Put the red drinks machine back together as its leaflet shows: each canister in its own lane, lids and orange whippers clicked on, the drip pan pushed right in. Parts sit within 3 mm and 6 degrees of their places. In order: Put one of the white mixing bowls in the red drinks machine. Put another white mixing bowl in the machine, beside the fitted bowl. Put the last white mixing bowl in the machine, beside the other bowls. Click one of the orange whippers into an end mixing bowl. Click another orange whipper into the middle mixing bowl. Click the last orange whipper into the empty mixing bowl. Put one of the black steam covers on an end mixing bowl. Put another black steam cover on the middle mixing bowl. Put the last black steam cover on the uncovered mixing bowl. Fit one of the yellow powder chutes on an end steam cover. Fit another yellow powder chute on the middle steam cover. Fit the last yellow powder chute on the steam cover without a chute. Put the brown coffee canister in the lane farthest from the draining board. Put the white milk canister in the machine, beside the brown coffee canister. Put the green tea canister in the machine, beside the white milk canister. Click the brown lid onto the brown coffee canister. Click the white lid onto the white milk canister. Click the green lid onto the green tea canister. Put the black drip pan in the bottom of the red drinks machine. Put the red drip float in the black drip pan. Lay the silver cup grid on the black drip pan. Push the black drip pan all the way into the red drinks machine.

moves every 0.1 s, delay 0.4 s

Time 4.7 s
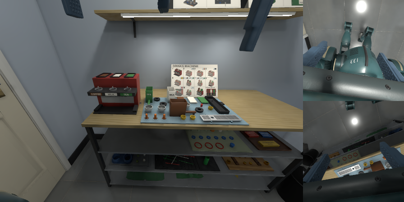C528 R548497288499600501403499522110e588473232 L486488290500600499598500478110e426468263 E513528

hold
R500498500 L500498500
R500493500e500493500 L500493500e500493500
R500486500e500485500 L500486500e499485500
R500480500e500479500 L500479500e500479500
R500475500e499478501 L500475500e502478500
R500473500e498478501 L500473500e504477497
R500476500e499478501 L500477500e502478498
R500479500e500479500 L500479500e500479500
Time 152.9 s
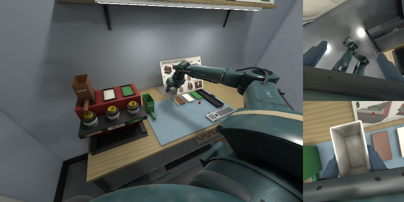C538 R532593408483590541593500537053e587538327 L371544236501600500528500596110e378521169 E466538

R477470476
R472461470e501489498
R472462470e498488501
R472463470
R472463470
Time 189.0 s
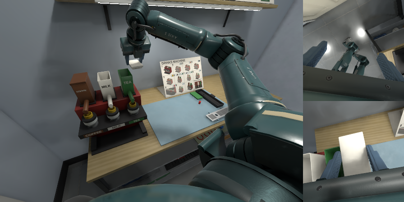C538 R471535376477580556593500537055e554516337 L371544236501600500528500596110e378521169 E466538

R460507480e463494494
R471513486
R485510492
R495504498500500500500
R500500500
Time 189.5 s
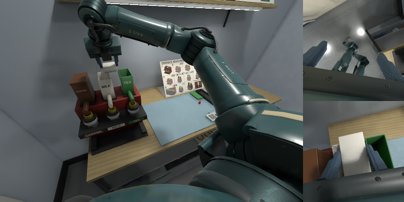C538 R446536364478580556593500537055e531512336 L371544236501600500528500596110e378521169 E466538

hold
hold
R500502500501500500500
R500505500502499501500
R500509500
R500511500
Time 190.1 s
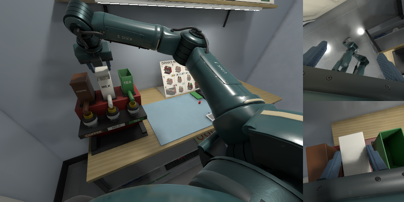C538 R442539362478580556593500537055e527513335 L371544236501600500528500596110e378521169 E466538

R500511499
R500509499
R500511500
R500514500
hold
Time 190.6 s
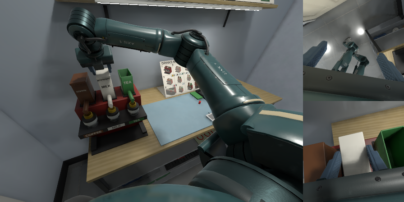C538 R442542362476578557593500538055e528515336 L371544236501600500528500596110e378521169 E466538

R499512500
R499505500
R500497500
R500496500
R500496499
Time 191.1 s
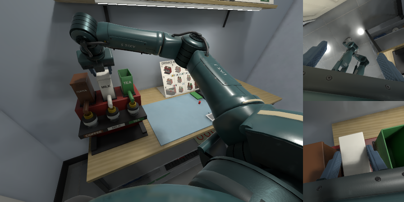C538 R442543362475577558593501538055e528515337 L371544236501600500528500596110e377521169 E466538

hold
hold
hold
R500502500
R500505500500500500511
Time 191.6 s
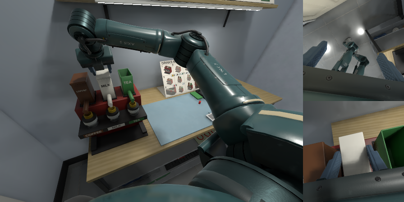C538 R442542362476578558593500538055e528514336 L371544236501600500528500596110e378521169 E466538

hold
hold
hold
R500498500
R501484500500501500500
R505471501500502500500
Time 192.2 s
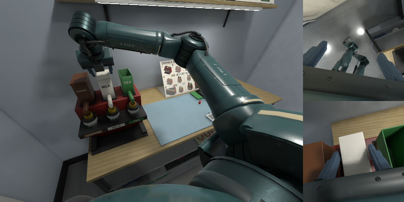C538 R442543362476578558593500538066e528515336 L371544236501600500528500596110e378521169 E466538

R523476507499508501500
R544489514498514501540
R555499518497518501540
R556500517498519501539
R555501516498519501500
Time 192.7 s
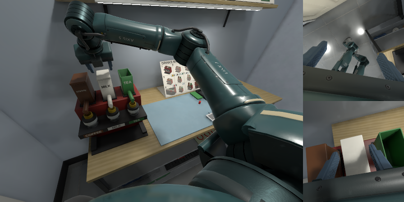C538 R444535362478578558593500536066e530511335 L371544236501600500528500596110e378521169 E466538

R555502516498519501500e534502500
R554505516497518501500e534503498
R554508515497518501500
R553513515497518501500
R553516515498518501500
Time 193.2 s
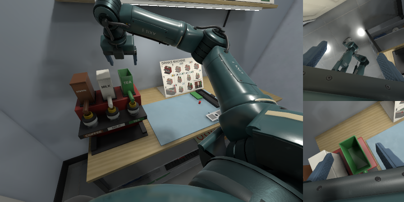C538 R472535371495580559600504503102e548513337 L371544236501600500528500596110e378521169 E466538

R551520514498517500500
R550523513498517500500
R549526514498517501500
R547528513498516501500
R545530512498515501500
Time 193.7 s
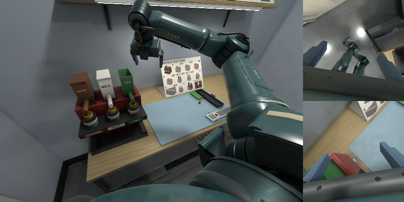C538 R500540379511583554596506471110e566519335 L371544236501600500528500596110e378521169 E466538

R544532511498515501500
R543533511498514501500e521510490
R543534511498514501500
R543533511498514501500
R543534511498515500500
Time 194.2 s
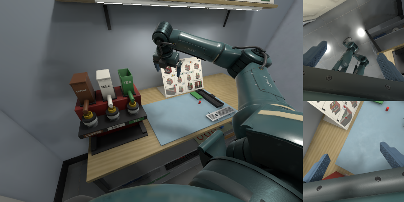C538 R525555386525586545583506444110e580527331 L371544236501600500528500596110e378521169 E466538

R542534511498514500500
R542534511498514501500
R542534511499514501500
R542534511499514501500
R542533510498514501500
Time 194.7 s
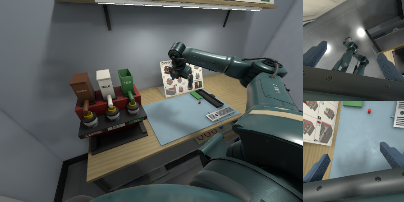C538 R548574392534588534565504424110e588533326 L371545236501600500528500596110e378521169 E466538

R541533510498514501500
R542534510499515501500
R541533510499514501500
R541533511498514501500
R538531510498513500500
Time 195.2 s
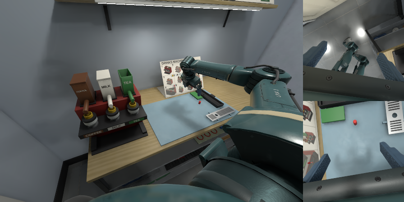C538 R571592397540590521543502410110e591537324 L371545236501600500528500596110e378521169 E466538

R524520506500508500500
hold
hold
R499499501500500500500
R500500501
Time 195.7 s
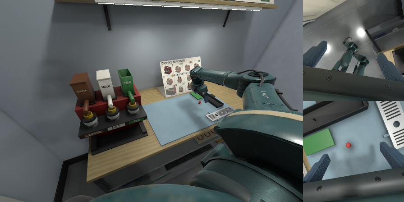C538 R592609403542590507518499402110e585542327 L371544236501600500528500596110e378521168 E466538

hold
hold
B499497502
B497491506
B494485511
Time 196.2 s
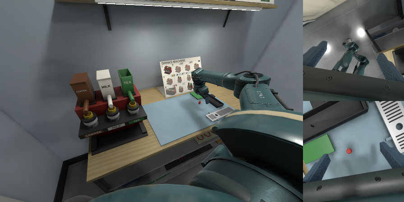C538 R592610403542591507517500402110e585542328 L371545236501600500528500596110e378521168 E466538

B492479515
B490474518
B489470521
B489466523
B488464525
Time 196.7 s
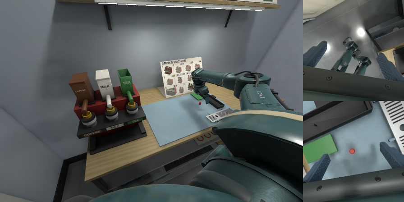C538 R593609403542591507518500402110e585542328 L371545236501600500528500596110e378521169 E466538

B487464526
B487464526
B488465524
B489468522
B490472520
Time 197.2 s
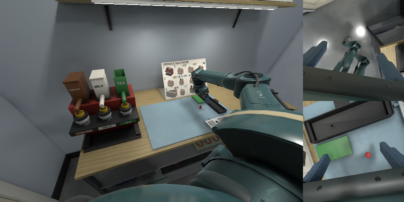C538 R592610403542591507518500402110e585542327 L371544236501600500528500596110e378521168 E466538

B492476517
B494481514
B495487509
B497494505
hold
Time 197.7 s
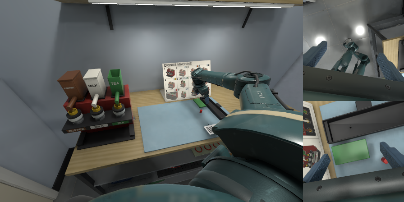C538 R592610403542591507518500402110e585542328 L371544236501600500528500596110e378521169 E466538

hold
hold
hold
hold
hold
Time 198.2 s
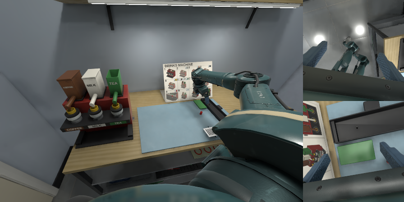C538 R592609403542591507518500402110e585542328 L371545236501600500528500596110e378521169 E466538

R501511499501500499500
R502521499502501498500
R501524499
R500520500
R500517500
R500516500
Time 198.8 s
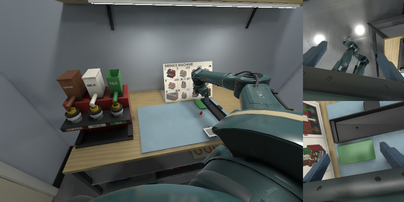C538 R593612403543590508517501402110e585543328 L371545236501600500528500596110e378521169 E466538

R500510500
R500503500
R500500500
R500500500500500500460
R500500500500500500460
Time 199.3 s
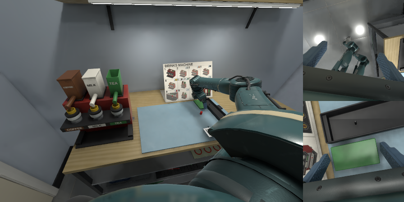C538 R593623403543590508517501401110e582547329 L371544236501600500528500596110e378521169 E466538

R500500500500500500460
R500500500500500500490
R500498500500500500490
R500490500500500500490
R500481500
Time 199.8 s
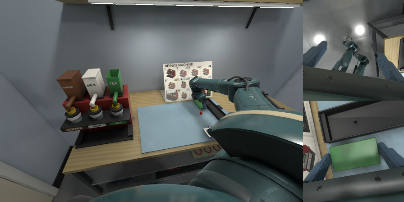C538 R593623403543590508517501401101e582547329 L371545236501600500528500596110e378521169 E466538

R500477500
R500478500
R500486500
hold
hold
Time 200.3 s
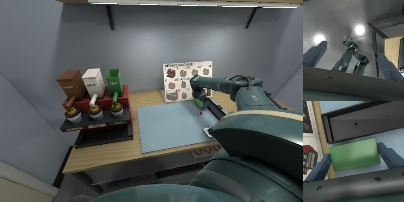C538 R593617403543590509517501401101e584544328 L371545236501600500528500596110e378521169 E466538

hold
hold
R488491498500492500500
R475482496500484500500
R470477494500480500500
R470478494500480500500
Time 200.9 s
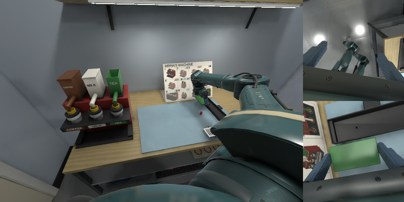C538 R593613403543590509517501401101e585543328 L371545236501600500528500596110e378521169 E466538

R470478495500481500500
R469478495500481500500
R469478495499481500500
R469479494499481500500
R469479494500480500500
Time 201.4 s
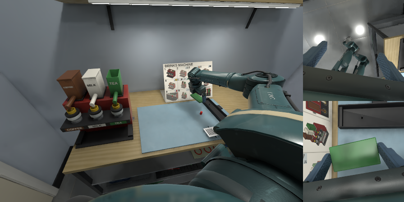C538 R580603400539589522545502411101e592539322 L371545236501600500528500596110e378521169 E466538

R469479494500480500500
R469478495499481500500
R469478494499481500500
R468478494500481500500
R469478494500481500500
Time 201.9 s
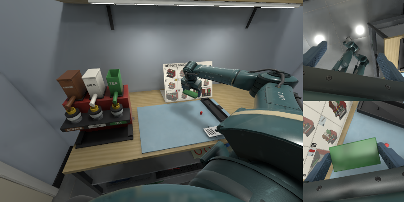C538 R563591397530589534574501432101e595538320 L371545236501600500528500596110e378521169 E466538

R469478494500481500500
R468478493500480500500e496493503
R468479493499480500500e494493504
R468478493499480500500e493492505
R469479493500481500500
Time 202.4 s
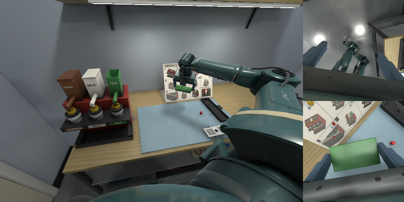C538 R547579394517589542593501462101e594536321 L371545236501600500528500596110e378521169 E466538

R468478493500481501500
R468479493500481501500
R468478493500480500500
R468478492500481500500
R469478492500481500500
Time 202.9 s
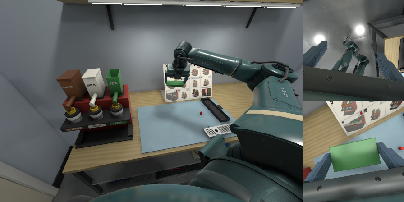C538 R530568390501589546600500497101e590532324 L371544236501600500528500596110e378521169 E466538

R468478492500480500500
R469479492499481500500
R469479492499481500500
R469480492500481500500
R469481491500481500500
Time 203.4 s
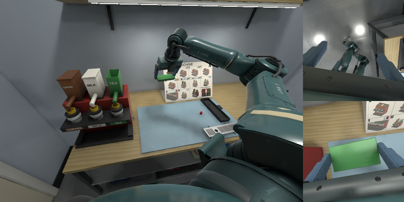C538 R513556386485589543594500533101e584529328 L371544236501600500528500596110e378521169 E466538

R469482491500480500500
R469483491500480500500
R469484491500481500500
R469485491500481501500e479490506
R469487491500481500500
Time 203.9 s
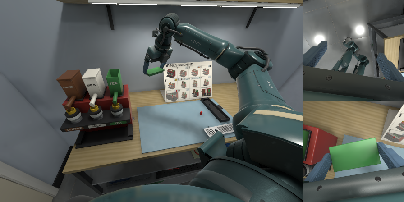C538 R497545381471589535577500564101e574525333 L371544236501600500528500596110e378521169 E466538

R470489491500481500500
R469490490500480500500
R470493490500480500500
R470495490500481500500
R470497491500481500500
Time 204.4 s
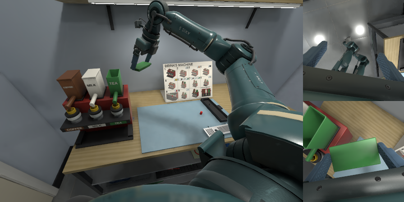C538 R480538377461589522549500587101e562521336 L371544236501600500528500596110e378521169 E466538

R471499491500481500500
R471500490500481500500
R471501490500481500500
R474507491500483500500
R478513492500485500500
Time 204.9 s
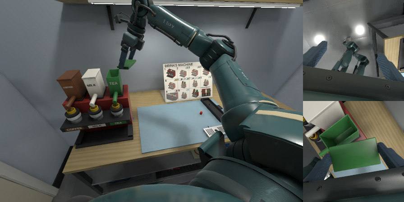C538 R464535372456590507515499599101e548519339 L371545236501600500528500596110e378521169 E466538

R487511496500491500500
hold
hold
hold
R499502500499500502500
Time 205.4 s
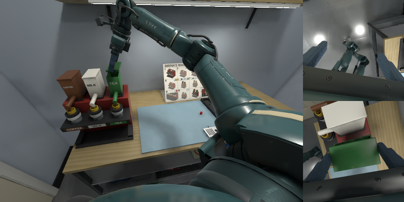C538 R451538367456590494484499599101e535520339 L371545236501600500528500596110e378521169 E466538

R497506500499499503500
R498510500
R499511500
R500511500
R500510500
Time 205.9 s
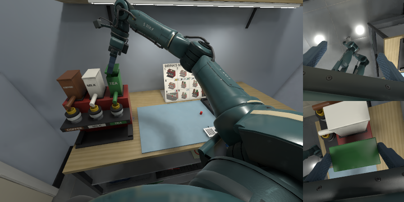C538 R450539367455589493483500599101e536521339 L371545236501600500528500596110e378521169 E466538

R500511500
R499513500
R499514500
R499512500
R499505500
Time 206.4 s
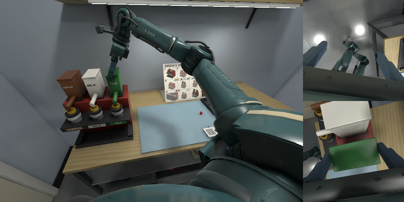C538 R450543367453588493483499598101e537524340 L371544236501600500528500596110e378521169 E466538

R499497500
R499496500
hold
hold
hold
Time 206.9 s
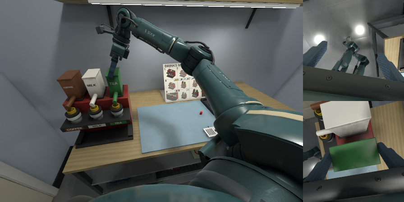C538 R450543367454588492483500598101e537523339 L371545236501600500528500596110e378521168 E466538

R500501500
R500503500500500500510
R500503500
hold
R500501500
R500498500
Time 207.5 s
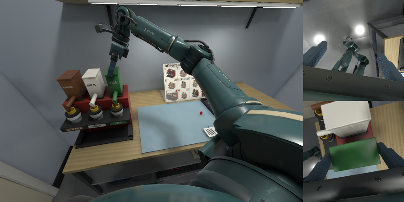C538 R450542367454588492483500598101e537523339 L371544236501600500528500596110e378521169 E466538

R500483500
R503469499500500501500
R518476495499498503500
R535494491498497506460
R546510490497497508460
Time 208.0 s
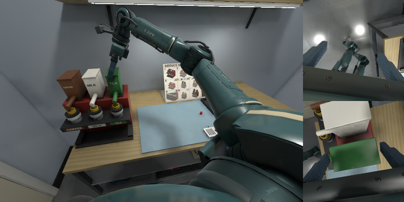C538 R450540367454588492483500598110e536522339 L371544236501600500528500596110e378521168 E466538

R549519489497496508460e564523496
R549524494497495508500
R549527500497495509500
R548528509496496509500
R546528515497496508460
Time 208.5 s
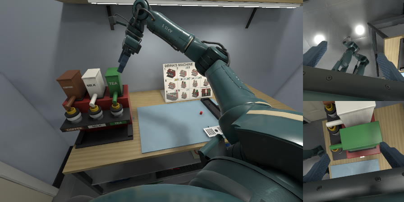C538 R467538363445583488478500598110e556527339 L371544236501600500528500596110e378521168 E466538

R544529520497496508461
R542529523497496508500
R541529526497496508500
R539528528498496508500
R537528529498496507500
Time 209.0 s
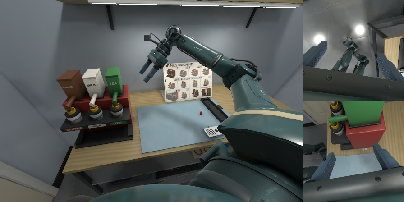C538 R492552368434572479471501596074e580538331 L371544236501600500528500596110e378521169 E466538

R534526528498497507500
R521517518498498504500
hold
hold
hold
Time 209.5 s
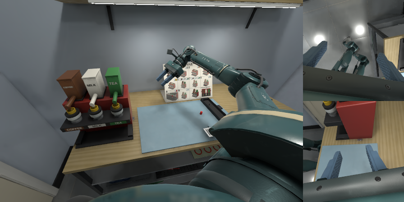C538 R512567383426561472464500593053e582543330 L371544236501600500528500596110e378521168 E466538

R500500500
hold
B500500495
B500500481
B500500462
B500500448
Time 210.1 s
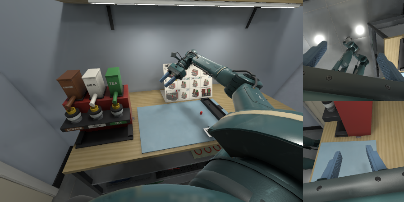C538 R514568384426560471464500593053e581544330 L371544236501600500528500596110e378521169 E466538

B500500444
B500500449
B500500463
B500500482
B500498497
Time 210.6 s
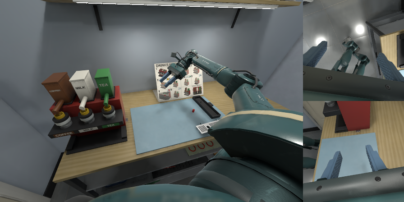C538 R514568384426560471464500593053e583544329 L371544236501600500528500596110e377521171 E466538

B499495502
B498490501
B497486500
B496482500
B495478500
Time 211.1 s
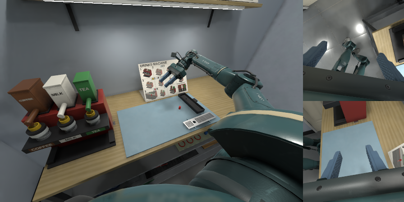C538 R514568384426560471464500593053e581544331 L371545236501600500528500596110e378521169 E466538

B494474500
B494471500
B493468500
B493466500
B492464500
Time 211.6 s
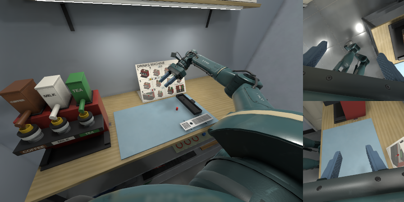C538 R514568384426560471464500593053e582544331 L371545236501600500528500596110e379521169 E466538

B492463500
B492462500
B492461500
B491461500
B491461500
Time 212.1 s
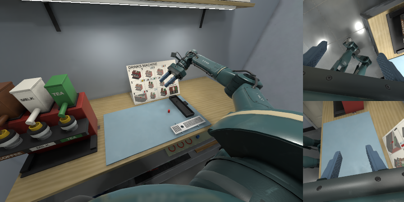C538 R514568384426560471464500593053e583544331 L371544236501600500528500596110e380521169 E466538

B492463500
B493464500
B493466500
B493468500
B493471500
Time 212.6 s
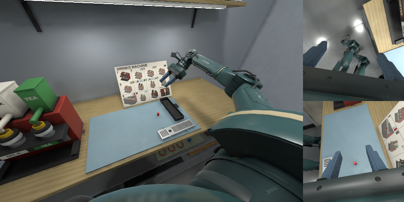C538 R514568384426560471464500593053e582544331 L371544236501600500528500596110e379521169 E466538

B494474500
B495477500
B496481500
B497485500
B498489500
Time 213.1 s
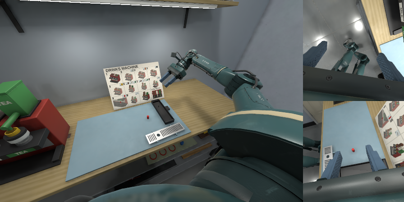C538 R514568384426560471464500593053e582544331 L371544236501600500528500596110e379521169 E466538

B499494500
hold
hold
hold
hold
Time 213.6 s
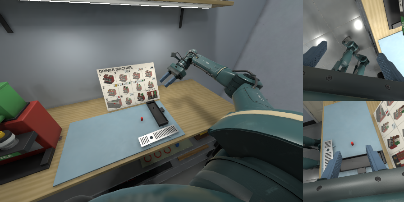C538 R514568384426560471464500593053e581544330 L371544236501600500528500596110e378521169 E466538

hold
R500502500 L500502500
R500507500e500507500 L500507500e500507500
R500514500e500515500 L500514500e500514500
R500520500e500520500 L500520500e500520500
